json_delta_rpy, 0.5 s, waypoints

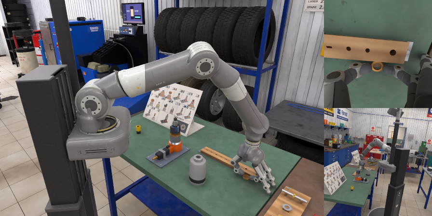R 685 36 14, 0 0 -100, 66 -75 0, 24, tips 0 -26 158, 30 109 169, 0 21 160, -30 111 167. Base. Camera 229 -784 752, 8 91 -40, 100 -9 -2

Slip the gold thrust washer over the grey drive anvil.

{"arm": {"position": {"x": 0.0, "y": 0.1, "z": 11.4}, "grip": 0.06, "thumb": {"thumb_x": 0.0, "thumb_y": 4.3, "thumb_z": -2.1}, "index": {"index_x": 0.0, "index_y": -10.7, "index_z": 5.4}, "middle": {"middle_x": 0.0, "middle_y": -6.5, "middle_z": -3.0}, "ring": {"ring_x": 0.0, "ring_y": -14.2, "ring_z": 7.7}}, "base": {"forward": 0.3, "left": 0.0, "turn_left": 0.0}}
